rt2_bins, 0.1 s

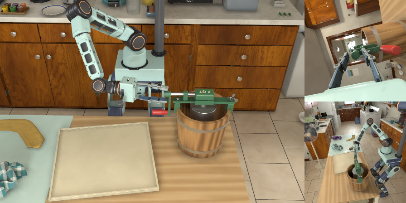R 488 153 282, 20 98 0, 1 0 -100, 50. Base. Camera 1650 133 1117, -80 -2 -60, -2 100 0

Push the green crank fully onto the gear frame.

0 128 125 128 128 128 128 162 128 128 128
